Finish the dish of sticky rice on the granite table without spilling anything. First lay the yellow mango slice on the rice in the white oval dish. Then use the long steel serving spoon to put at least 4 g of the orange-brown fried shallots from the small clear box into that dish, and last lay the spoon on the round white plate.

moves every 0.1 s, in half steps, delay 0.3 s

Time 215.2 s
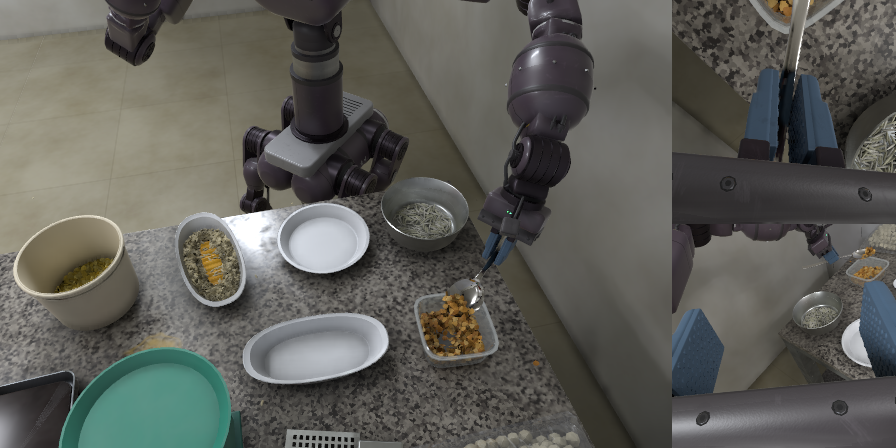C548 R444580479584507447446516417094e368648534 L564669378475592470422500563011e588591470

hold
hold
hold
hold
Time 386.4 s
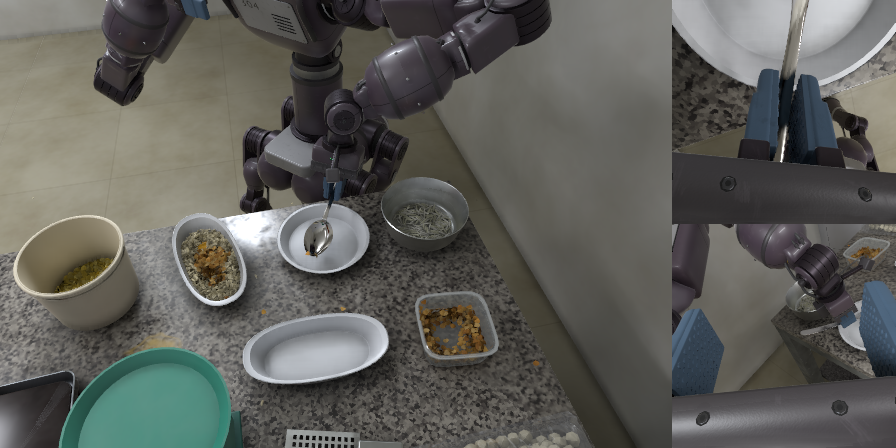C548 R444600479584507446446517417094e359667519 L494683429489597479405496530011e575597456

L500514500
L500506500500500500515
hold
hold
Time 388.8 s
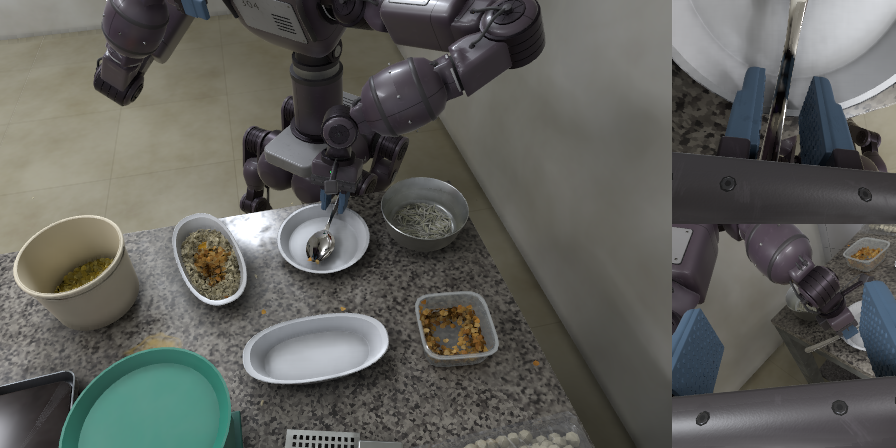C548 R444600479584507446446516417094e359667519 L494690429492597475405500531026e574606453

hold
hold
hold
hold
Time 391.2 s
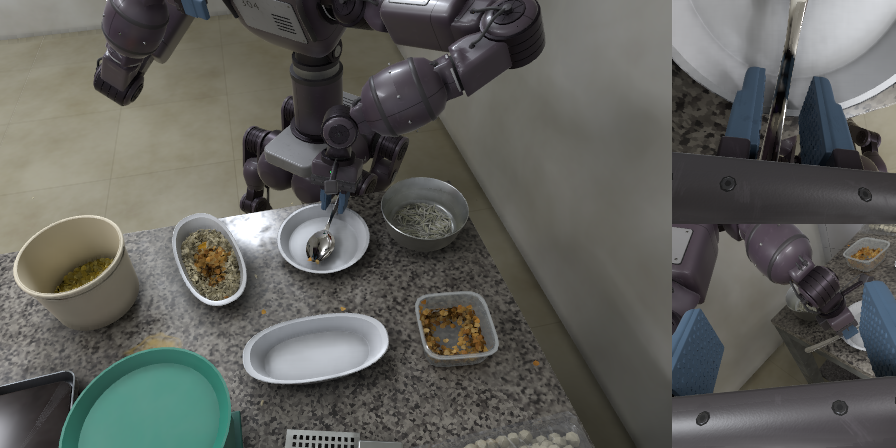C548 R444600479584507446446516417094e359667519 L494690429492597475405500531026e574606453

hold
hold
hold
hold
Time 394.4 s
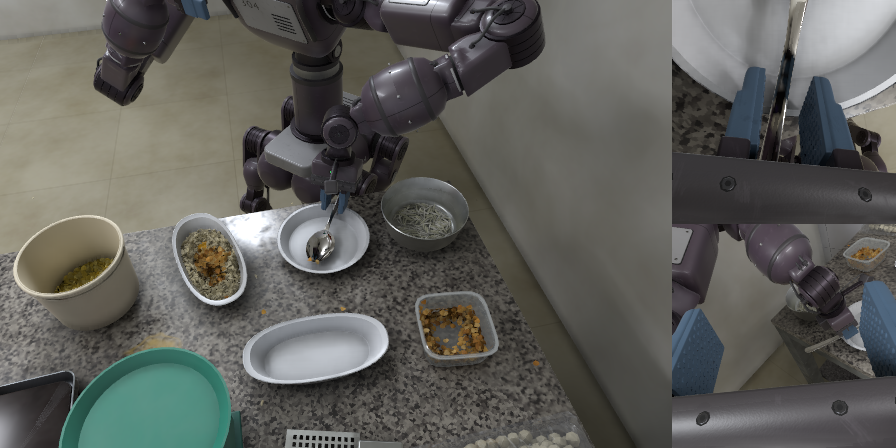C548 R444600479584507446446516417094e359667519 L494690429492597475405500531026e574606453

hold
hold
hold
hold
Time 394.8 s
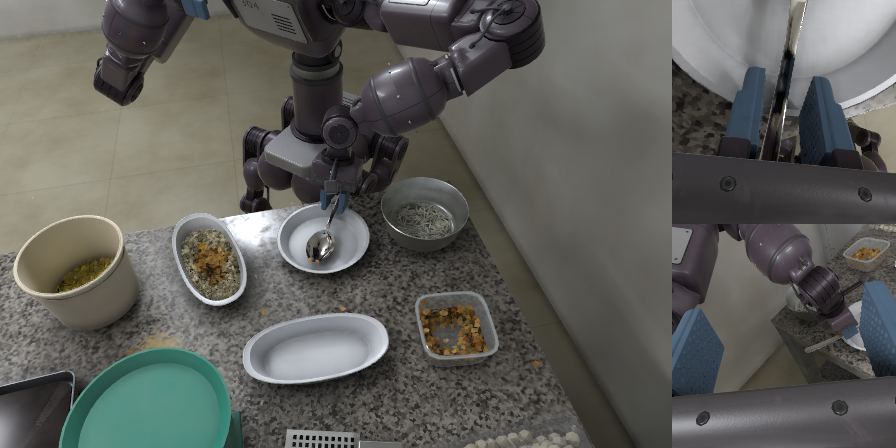C548 R444600479584507446446516417094e359667519 L494690429492597475405500531026e574606453

hold
hold
hold
hold
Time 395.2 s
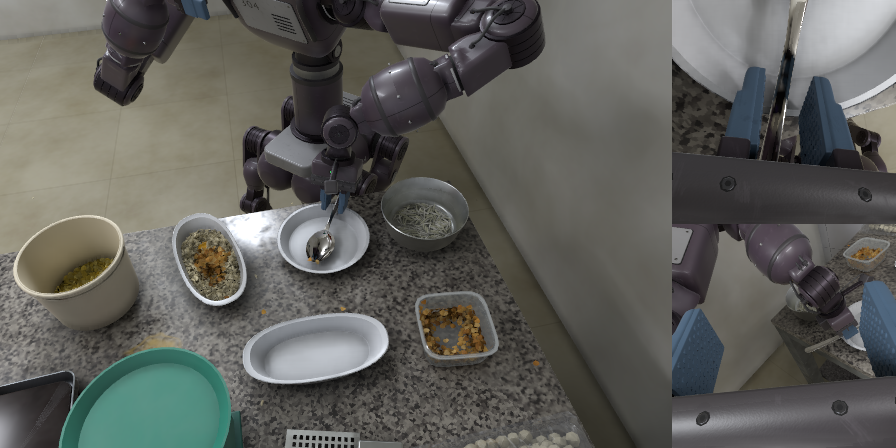C548 R444600479584507446446516417094e359667519 L494690429492597475405500531026e574606453

hold
hold
L499484496502500499500
L497468491504500499500
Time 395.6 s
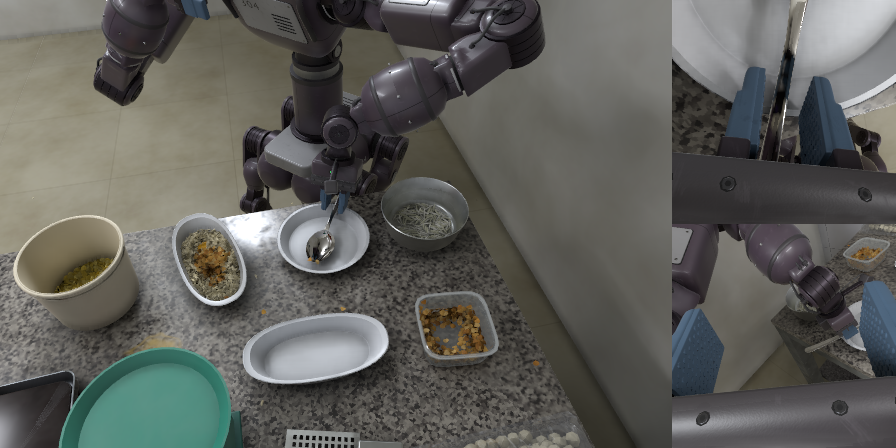C548 R444600479584507446446516417094e359667519 L494690429492597475405500531026e574606453

L497454478504500499500
L499452465506496498500
L502462438508490499500
L506478411512484498500
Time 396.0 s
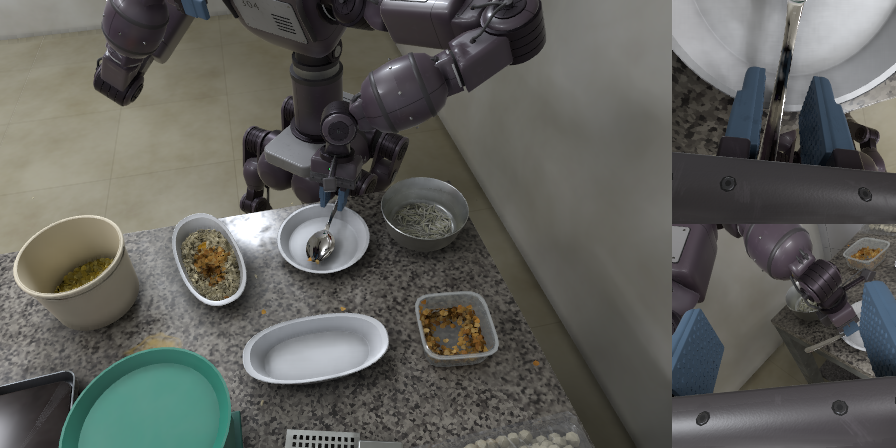C548 R444600479584507446446516417094e359667519 L494686428492597477405500531026e574605453

Re501500502 L508488394514482497500e481528475
L509492389514480497500
L509490391512480498500
L512494392512480498497
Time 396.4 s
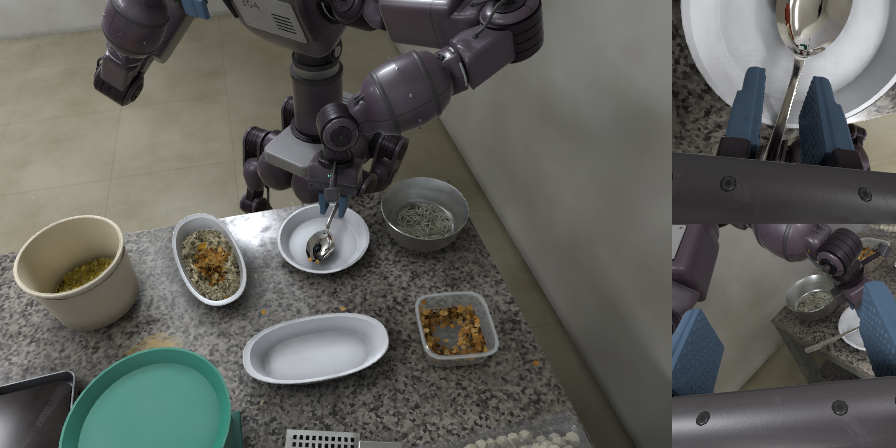C548 R444600479584507446446516417094e359667519 L495680414495598483403499523026e573604452

L509496391512480498500
L509504397511482496500
L507522415509484497500
L506542437508488497500
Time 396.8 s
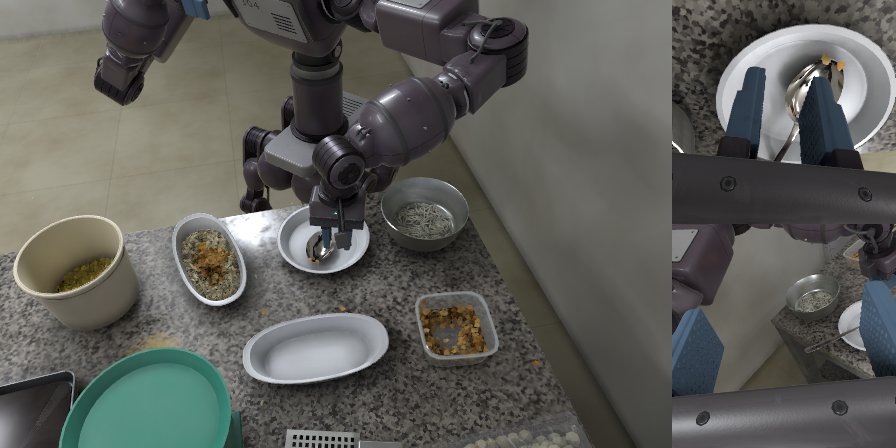C548 R444600479584507446446516418094e359667519 L497678392498600492400499509026e567612446

L505558458504492499500
L502564476502494499500
L502558489
L502542493
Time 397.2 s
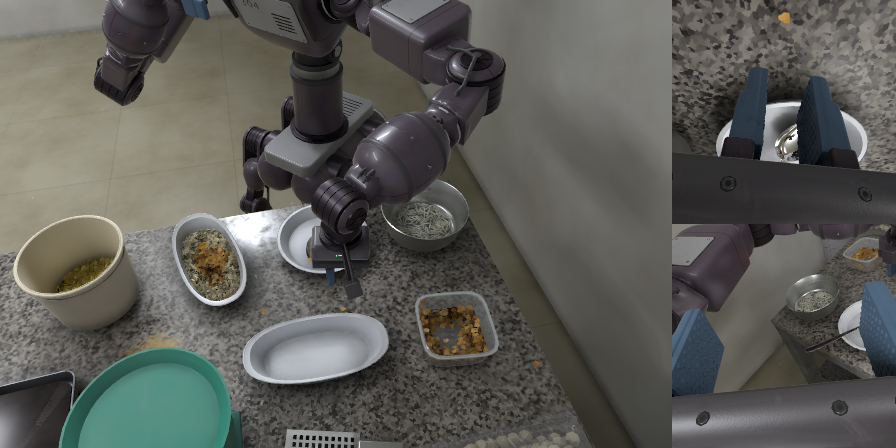C548 R444600479584507446446516418094e359667519 L498683376500600500400500499023e557622439

L501522496
hold
hold
hold
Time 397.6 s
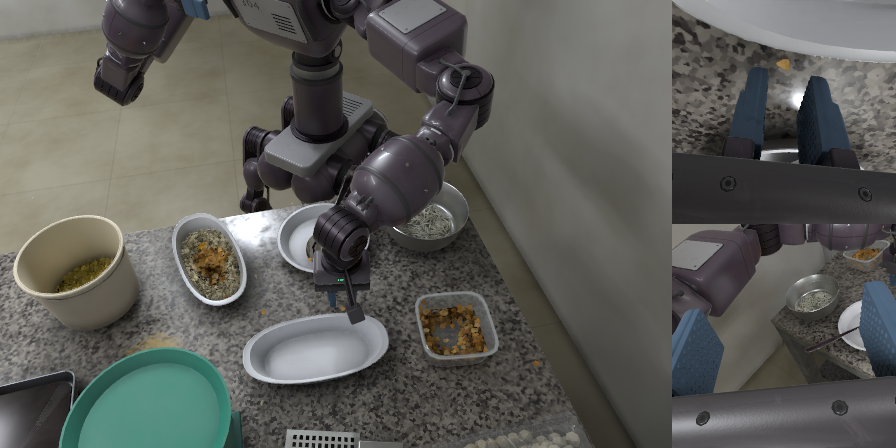C548 R444600479584507446446516417094e359667519 L499693373500600500400500497023e554629437

hold
hold
L500500500
hold
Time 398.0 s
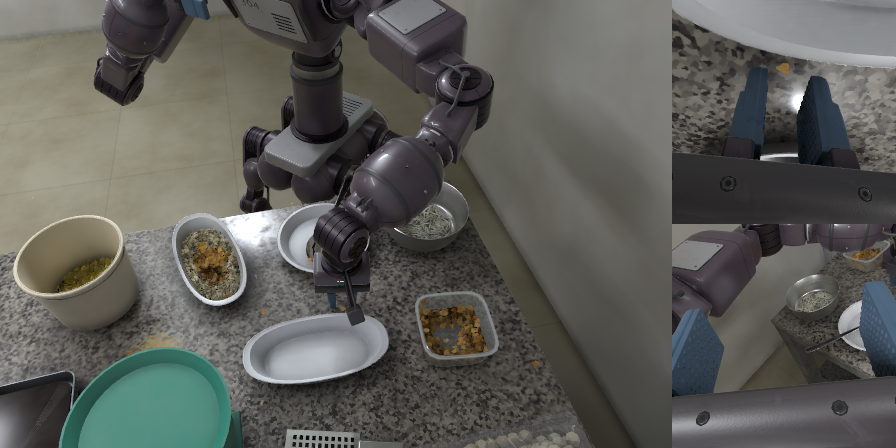C548 R444600479584507446446516417094e359667519 L498694373500600500400500497023e554629437

hold
hold
hold
L500504500
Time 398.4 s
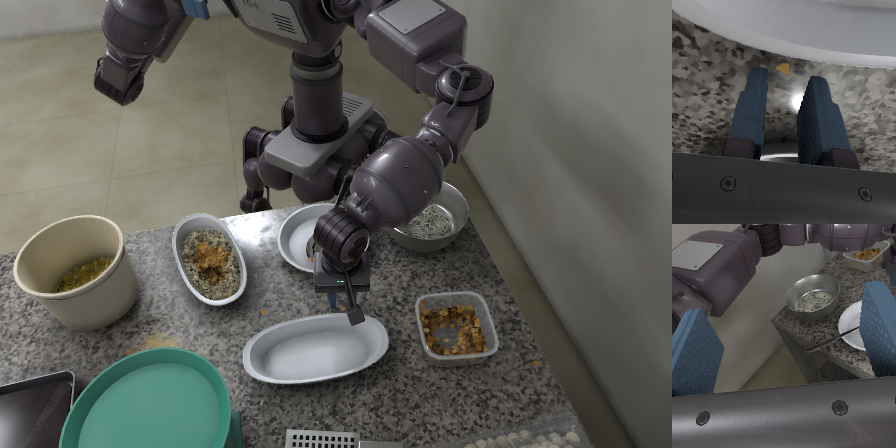C548 R444600479584507446446516417094e359667519 L499694373500600500400500497023e554629437

L501510502
L501512502
L501512502499498498500
L500510500
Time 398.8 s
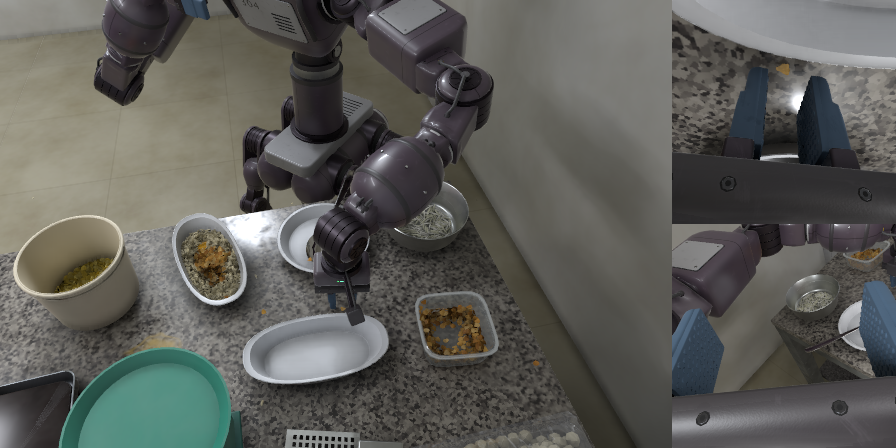C548 R444600479584507446446516417094e359667519 L498694373500600500400500497023e554629437

L503512501
L502512499
L500510500
L500508500
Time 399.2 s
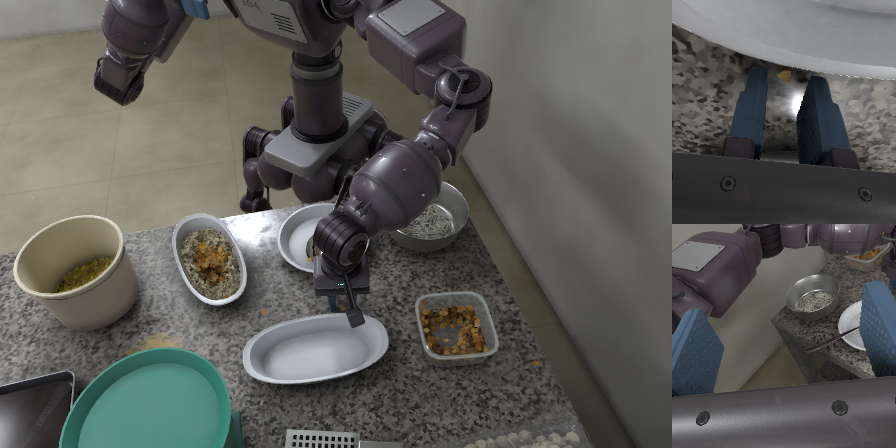C548 R444600479584507446446516417094e359667519 L499697373501600500400501496023e553630437

L500508500
L500506500
L500506500
hold
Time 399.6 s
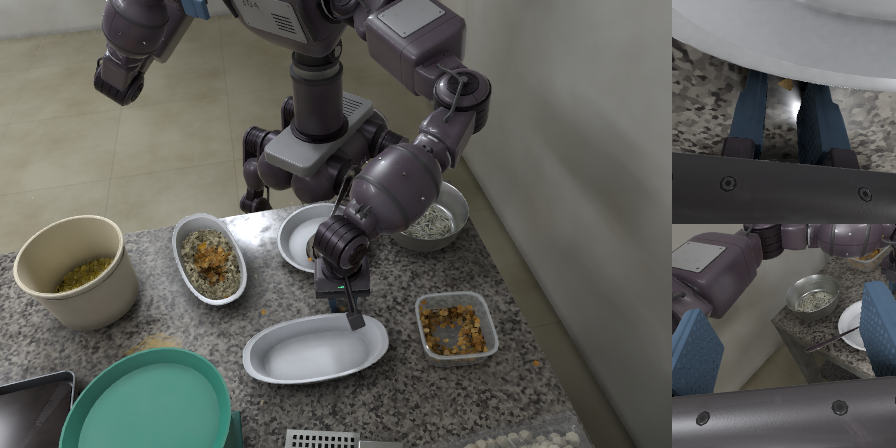C548 R444600479584507446446516417094e359667519 L499699373501600500400501496023e553631437

L501506502
L500506500
L500506500
L500500500
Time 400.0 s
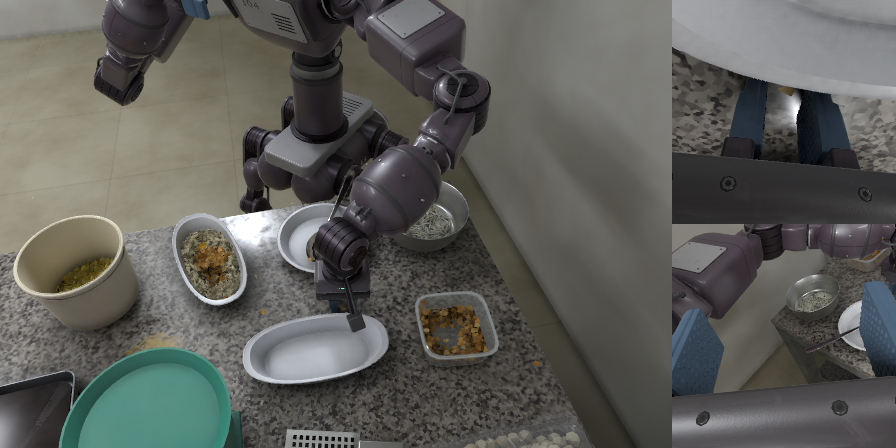C548 R444600479584507446446516417094e359667519 L499700373501600500400501496023e553632437

hold
hold
hold
hold
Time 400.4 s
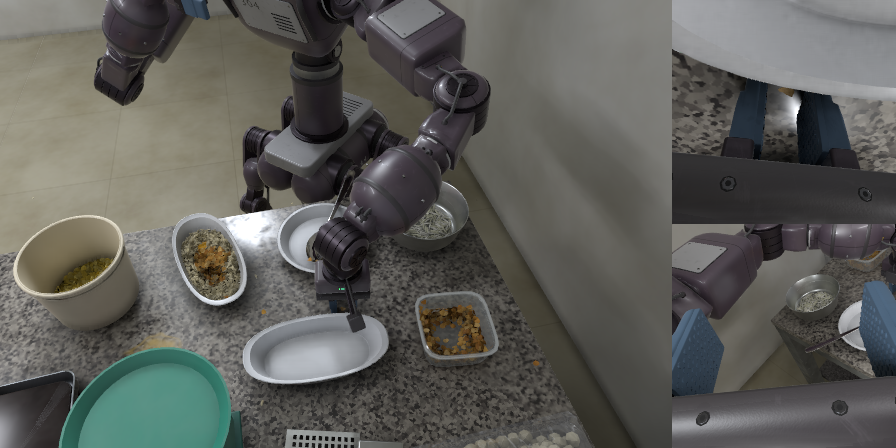C548 R444600479584507446446517417094e359667519 L499700373500600500400500496023e553632437

hold
hold
L500500500500500500496
hold
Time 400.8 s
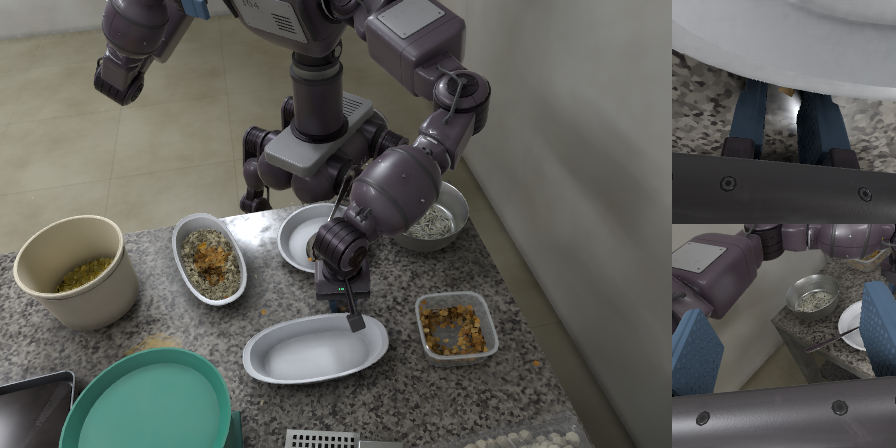C548 R444600479584507446446516417094e359667519 L499700373501600500400501496023e553632437

hold
hold
L500500500500500500496
hold
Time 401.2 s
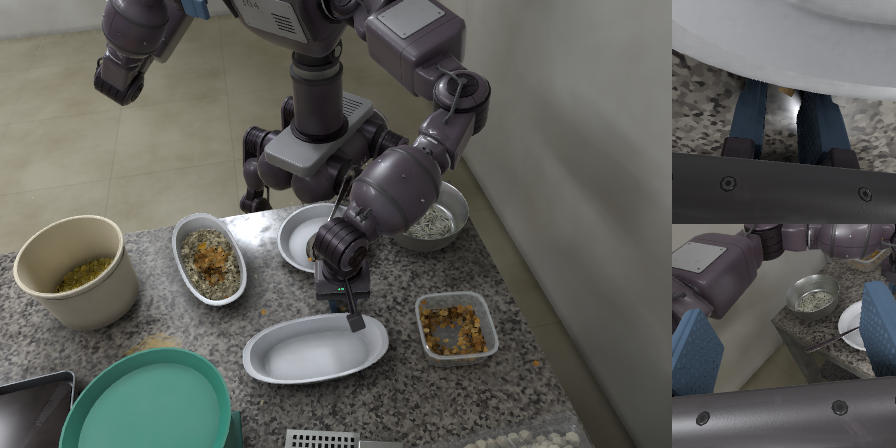C548 R444600479584507446446516417094e359667519 L499700373501600500400501496023e553632437

L500500500500500500496
hold
L500500500500500500497
hold
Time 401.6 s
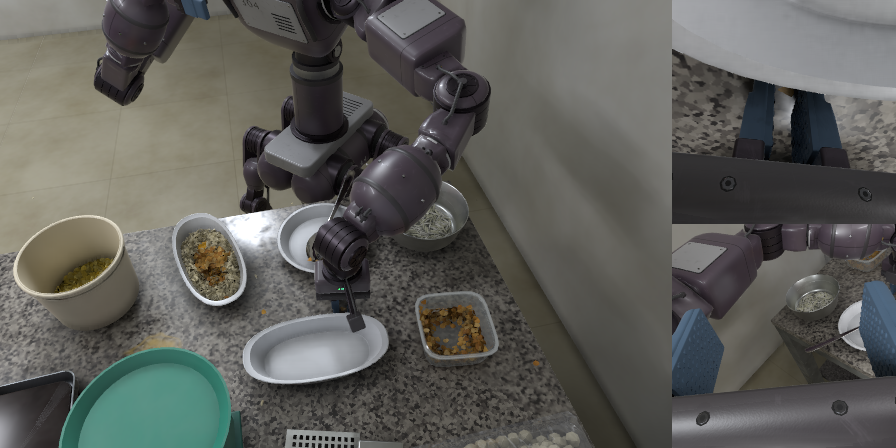C548 R444600479584507446446516417094e359667519 L499700373501600500400501496011e553632437

hold
hold
hold
hold
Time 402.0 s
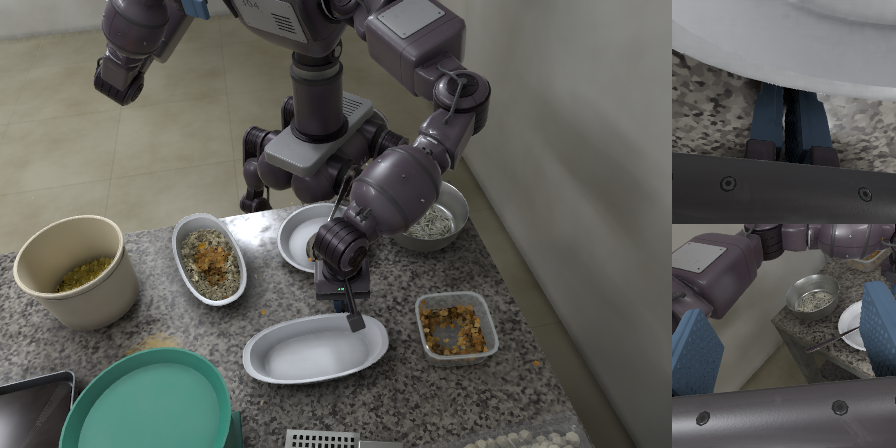C548 R444600479584507446446516417094e359667519 L499700373501600500400501496007e553632437

L500500500500500500503
L500500500500500500503
L500500500500500500503
L500500500500500500503
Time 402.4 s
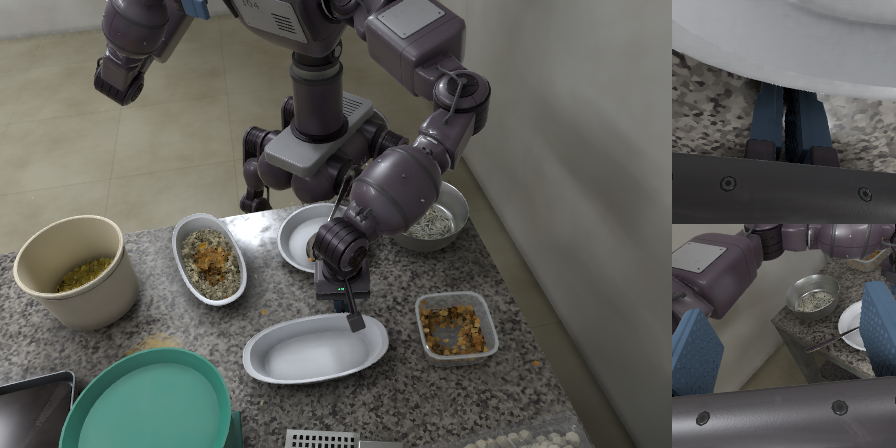C548 R444600479584507446446516417094e359667519 L499700373501600500400501496007e553632437

L500500500500500500503
L500494500500500500497
L500486500
L500476500
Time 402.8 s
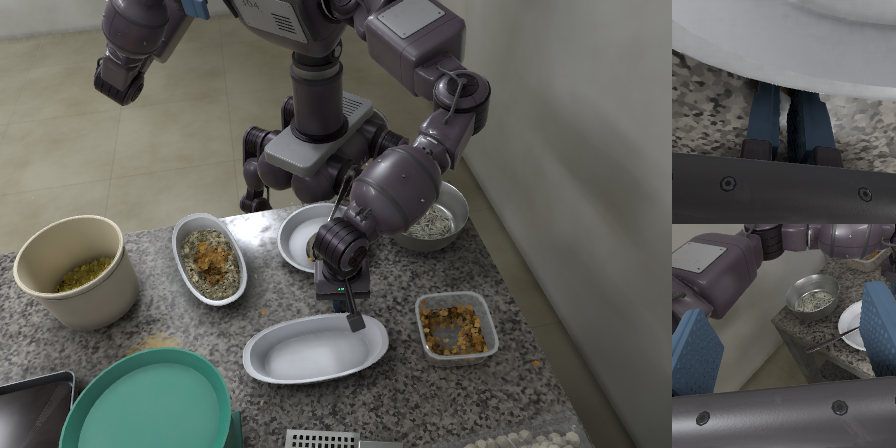C548 R444600479584507446446516417094e359667519 L499700373501600500400501496010e553632437

L500468500
L499458498
L499448498
L500450500
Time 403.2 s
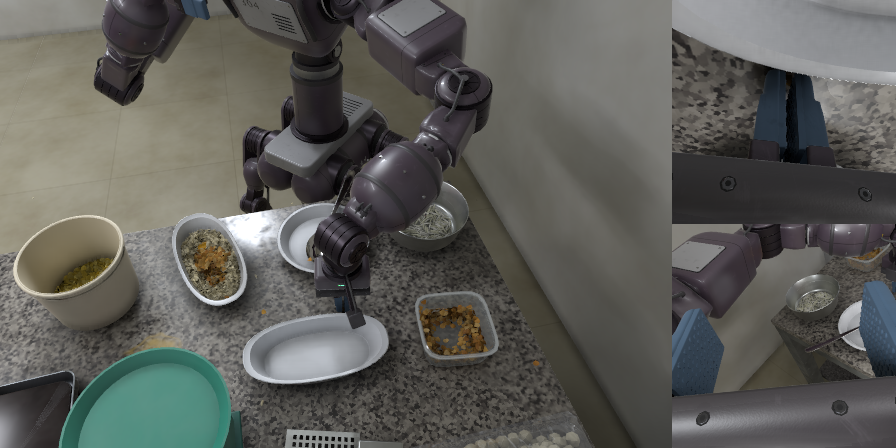C548 R444600479584507446446516417094e359667519 L499697374501600500400501496003e553631437

L501460502
L500476500
hold
hold
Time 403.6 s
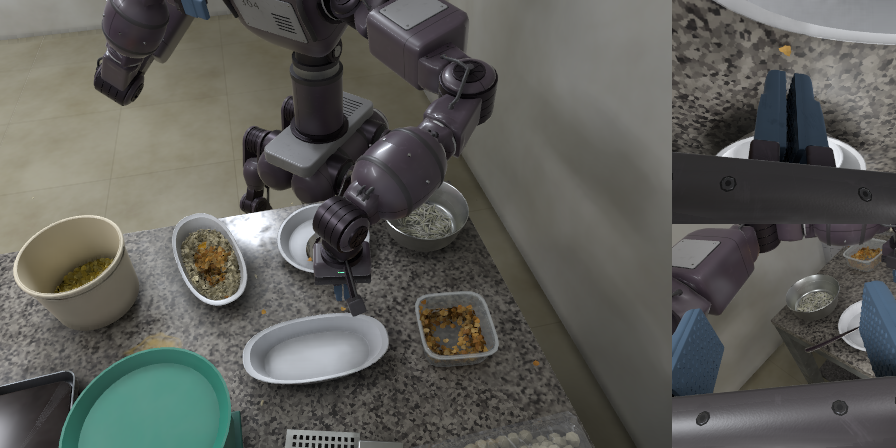C548 R444600479584507446446516417094e359667519 L499687373501600500400501496003e555626437

hold
hold
hold
hold
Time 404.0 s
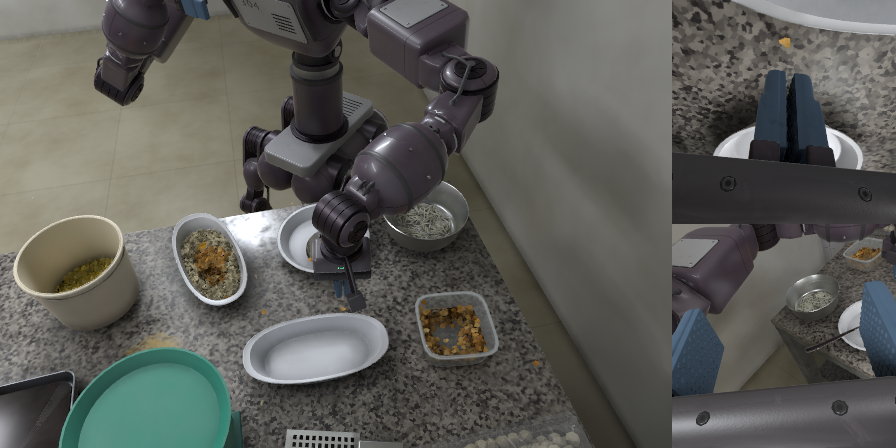C548 R444600479584507446446516417094e359667519 L499685373501600500400501496003e555625437

hold
hold
hold
hold
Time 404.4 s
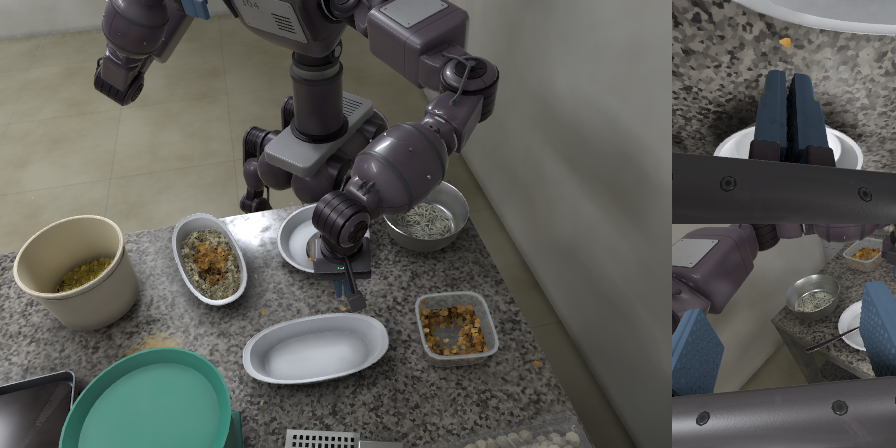C548 R444600479584507446446516417094e359667519 L499685373501600500400501496003e555625437

hold
hold
hold
hold
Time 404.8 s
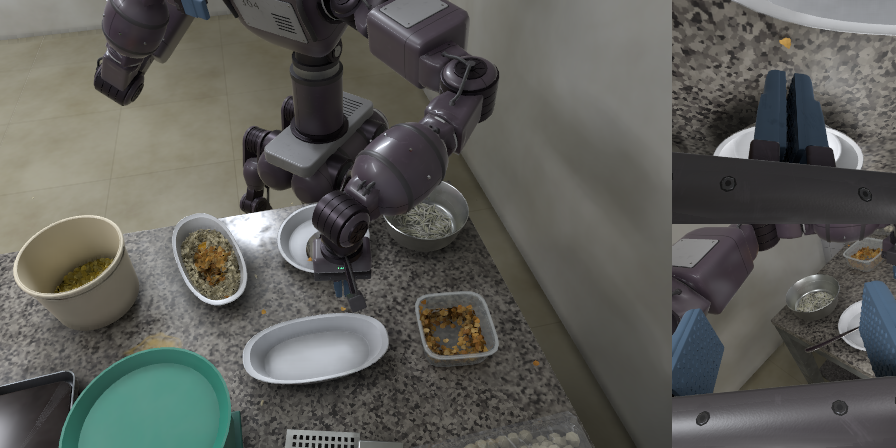C548 R444600479584507446446516417094e359667519 L499685373501600500400501496003e555625437

hold
hold
hold
hold
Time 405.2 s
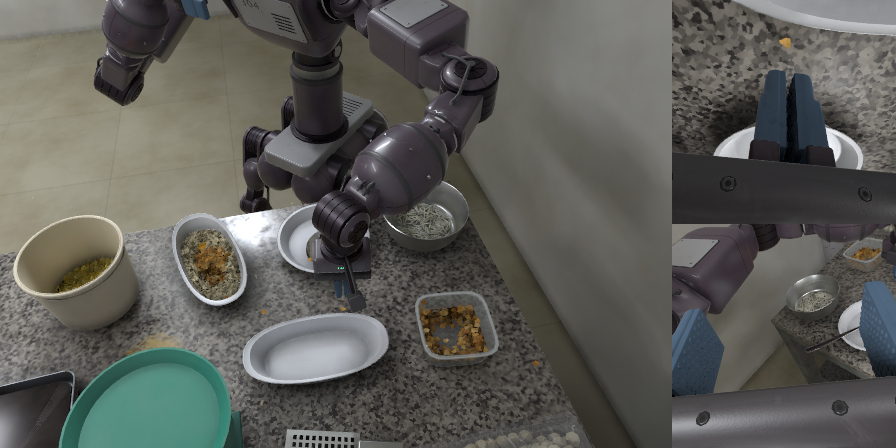C548 R444600479584507446446516417094e359667519 L499685373501600500400501496003e555625437

hold
hold
hold
hold
